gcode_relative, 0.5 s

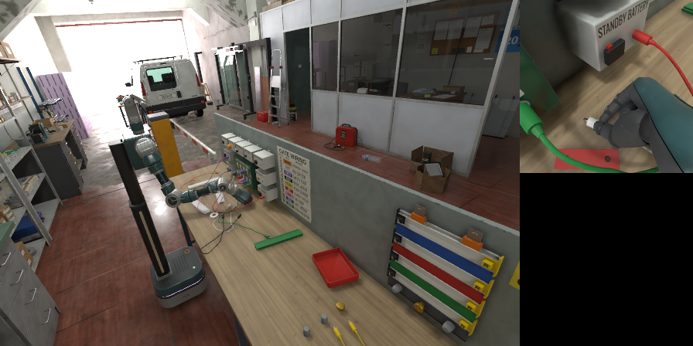R 559 -436 880, 47 36 -80, 46 -88 -13, 0, tips 20 43 124, 16 56 124, 6 44 67, -10 42 60, -21 40 54. Base. Camera 11 -1770 1763, 39 81 -44, 87 -48 -11

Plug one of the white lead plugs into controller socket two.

G91 G1 X-12.3 Y-21.9 Z-0.2 A-3.4 B-2.1 C-5.0 S0.0
M100 (thumb) 0.5 1.2 -1.0
M100 (index) -0.1 -2.7 -0.7
M100 (middle) 0.0 1.0 -1.0
M100 (ring) 0.4 0.4 -2.3
M100 (little) -0.2 0.3 -1.3
